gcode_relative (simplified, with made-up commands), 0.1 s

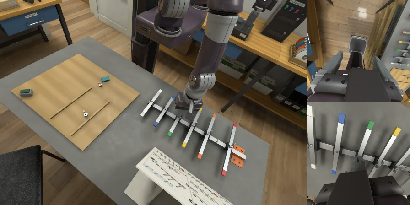R 318 -418 61, 1 0 -100, 85 53 1, 2. L 350 25 321, 0 0 -100, 0 -100 0, 94. Base. Camera 323 -799 593, -20 54 -81, 82 55 16

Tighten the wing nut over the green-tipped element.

T1 G91 G1 X0.0 Y0.0 Z0.0 A0.0 B0.0 C-11.5 S0.4
T2 G91 G1 X0.0 Y-0.3 Z0.0
